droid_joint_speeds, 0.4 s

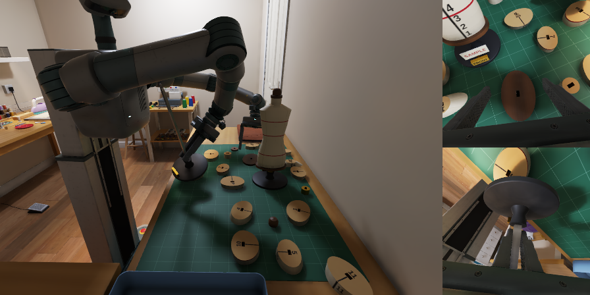R joints 106 -3 -125 109 -42 70 35, 303 -7 145, -58 -32 -75, 67 -71 -21, 16. L joints 71 57 -88 93 -68 65 -75, 578 275 70, -10 -55 -83, -99 17 0, 112. Torso joints 698. Base. Camera 562 -780 528, -13 91 -40, 99 13 -2

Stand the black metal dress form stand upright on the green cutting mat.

[0.00, 0.01, 0.00, -0.01, 0.01, 0.00, 0.02, 1.00, 0.00, 0.00, 0.00, 0.00, 0.00, 0.00, 0.00, 0.12, 0.000, 0.000, 0.000, 0.000]
